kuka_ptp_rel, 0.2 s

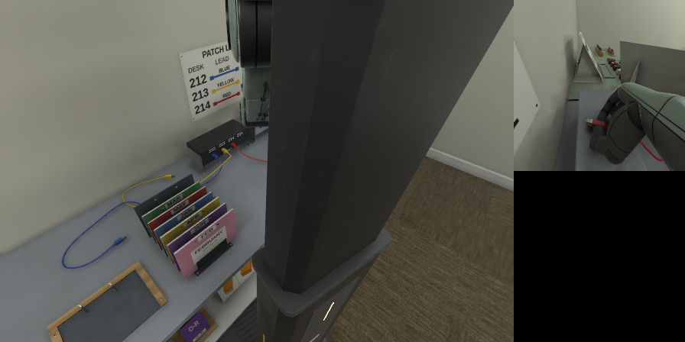R joints 28 38 47 -38 -52 99, 727 -443 919, 48 -13 -87, -21 -98 3, 0, tips 23 41 129, 25 66 131, 8 54 75, -13 52 67. Torso joints 753. Base. Camera -260 237 1552, 63 -39 -67, -53 -85 0

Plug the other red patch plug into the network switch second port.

PTP_REL {A1 0.00, A2 0.87, A3 -2.95, A4 -0.98, A5 1.55, A6 1.56}
GRIP(0.1)
SET_thumb({thumb_x 0.0, thumb_y -1.5, thumb_z 2.0})
SET_index({index_x -0.1, index_y 1.0, index_z 1.5})
